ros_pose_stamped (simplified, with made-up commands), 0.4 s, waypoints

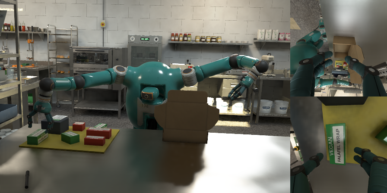R 584 -568 88, -1 -21 -98, 1 98 -21, 77, tips 0 -48 145, 12 47 147, -12 47 147. L 328 469 247, 0 -62 -78, 100 0 -1, 30, tips 0 24 146, 12 -23 147, -12 -23 147. Base. Camera 1957 77 530, -98 -7 -18, -7 100 3
right_pose: {position: {x: 0.5838, y: -0.5679, z: 0.0879}, orientation: {x: -0.004, y: -0.994, z: 0.106, w: 0.002}}
right_gripper: {position: 0.0770}
right_thumb: {thumb_x: 0.0000, thumb_y: -0.0475, thumb_z: 0.1451}
right_index: {index_x: 0.0115, index_y: 0.0465, index_z: 0.1466}
right_middle: {middle_x: -0.0115, middle_y: 0.0465, middle_z: 0.1466}
left_pose: {position: {x: 0.3283, y: 0.4694, z: 0.2473}, orientation: {x: 0.666, y: 0.669, z: -0.234, w: 0.231}}
left_gripper: {position: 0.0301}
left_thumb: {thumb_x: 0.0000, thumb_y: 0.0243, thumb_z: 0.1457}
left_index: {index_x: 0.0115, index_y: -0.0229, index_z: 0.1466}
left_middle: {middle_x: -0.0115, middle_y: -0.0229, middle_z: 0.1466}
base: {forward: 0.0000, left: 0.0000, turn_left: 0.000}

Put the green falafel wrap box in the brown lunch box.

right_pose: {position: {x: 0.5793, y: -0.5713, z: 0.0873}, orientation: {x: -0.004, y: -0.997, z: 0.082, w: 0.001}}
right_gripper: {position: 0.0771}
right_thumb: {thumb_x: 0.0000, thumb_y: -0.0470, thumb_z: 0.1454}
right_index: {index_x: 0.0115, index_y: 0.0470, index_z: 0.1466}
right_middle: {middle_x: -0.0115, middle_y: 0.0470, middle_z: 0.1466}
left_pose: {position: {x: 0.3281, y: 0.4692, z: 0.2473}, orientation: {x: 0.667, y: 0.669, z: -0.234, w: 0.230}}
left_gripper: {position: 0.0299}
left_thumb: {thumb_x: 0.0000, thumb_y: 0.0249, thumb_z: 0.1451}
left_index: {index_x: 0.0115, index_y: -0.0228, index_z: 0.1468}
left_middle: {middle_x: -0.0115, middle_y: -0.0228, middle_z: 0.1468}
base: {forward: -0.0001, left: -0.0001, turn_left: 0.000}
